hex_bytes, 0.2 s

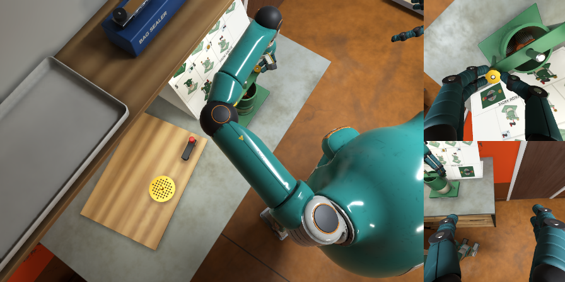R 565 735 603, -59 71 39, 56 0 83, 126, tips 0 -75 146, 12 74 147, -12 74 147. L 141 887 537, 1 100 0, -94 1 -34, 19, tips 0 19 145, 12 -17 146, -12 -19 146. Base. Camera 1048, -1 95 30, 100 1 0

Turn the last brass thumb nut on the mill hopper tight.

8008008008008008000008008008008008008008008008007F180680E8077EFDAFF6E8007EB7F1800800800800800800800800800
